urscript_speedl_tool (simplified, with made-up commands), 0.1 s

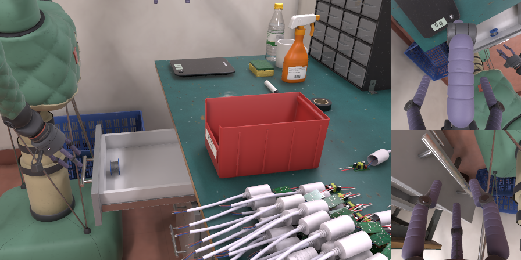R -377 663 1023, 42 84 35, -85 50 -16, 50. L -77 223 1281, 0 100 0, 19 0 -98, 102. Camera 1228, 0 47 88, 100 -1 0

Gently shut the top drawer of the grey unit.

right: speedl(in_tool([0.004, -0.001, 0.114, 0.00, 0.00, 0.00]), a=5)
right: rq_move(130)
left: speedl(in_tool([0.000, 0.000, 0.000, 0.00, 0.00, 0.00]), a=5)
left: rq_move(0)
